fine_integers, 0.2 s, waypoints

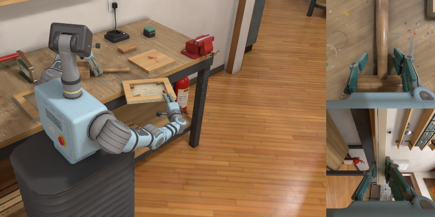R 605 108 10, 50 87 0, 0 0 100, 20. L 476 557 30, 37 -20 -91, -48 -88 0, 66. Camera -447 -918 1005, 57 57 -59, 73 -68 5
60489,10769,1005,5174,19288,19245,1953,47585,55684,2998,28748,-7311,6287,6628

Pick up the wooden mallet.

60471,10755,1058,5160,19293,19213,143,47467,55718,3062,28745,-7309,6284,2627
